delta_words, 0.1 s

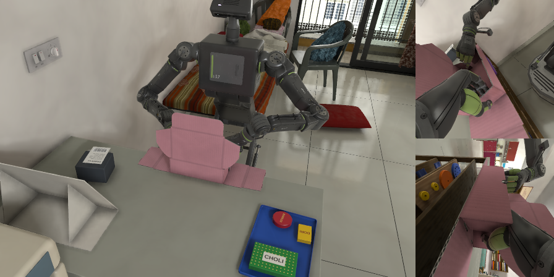R -100 891 1187, -19 56 -81, 93 -17 -34, 0, tips 12 44 121, 16 55 125, 6 45 63, -10 43 56, -22 42 51. L 120 869 1183, -3 100 -1, 95 3 -30, 20, tips 15 -29 124, 21 -64 125, 5 -63 125, -12 -64 122, -28 -63 109. Base. Camera 1703, 1 55 84, 100 -3 0

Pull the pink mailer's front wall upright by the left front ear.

R left 1 down 18 away 2 tipaway 1 tipleft 1t507526486i506468482m500500500r500500500l500500500 L up 2 near 1 tipaway 0 open 8t500506500i500494500m499493500r500494500l500491500 B500500500
